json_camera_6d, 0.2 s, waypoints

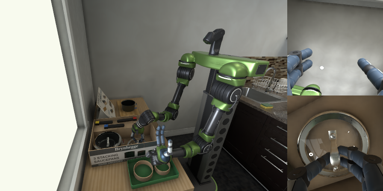R -44 344 984, -3 91 40, 100 6 -6, 6, tips 0 -11 145, 12 12 147, -12 11 147. L 99 181 601, 4 -91 -41, 25 40 -88, 83, tips 0 51 146, 12 -49 146, -12 -49 147. Base. Camera 768, 3 -92 -40
{"right": {"position": [-0.044, 0.344, 0.984], "rotation": [0.083, -0.400, 0.913, 0.996, 0.062, -0.063], "gripper": 0.006, "thumb": [0.000, -0.011, 0.145], "index": [0.012, 0.012, 0.147], "middle": [-0.012, 0.011, 0.147]}, "left": {"position": [0.099, 0.181, 0.601], "rotation": [-0.967, 0.070, -0.244, 0.251, 0.402, -0.881], "gripper": 0.083, "thumb": [0.000, 0.051, 0.146], "index": [0.012, -0.049, 0.146], "middle": [-0.012, -0.049, 0.147]}, "base": [0.000, 0.000, 0.000]}

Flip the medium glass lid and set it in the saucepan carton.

{"right": {"position": [-0.044, 0.347, 0.986], "rotation": [0.083, -0.398, 0.914, 0.996, 0.063, -0.063], "gripper": 0.000, "thumb": [0.000, -0.009, 0.145], "index": [0.012, 0.010, 0.146], "middle": [-0.012, 0.010, 0.147]}, "left": {"position": [0.099, 0.180, 0.600], "rotation": [-0.967, 0.069, -0.244, 0.251, 0.402, -0.881], "gripper": 0.083, "thumb": [0.000, 0.050, 0.146], "index": [0.012, -0.049, 0.146], "middle": [-0.012, -0.049, 0.147]}, "base": [0.000, 0.000, 0.000]}
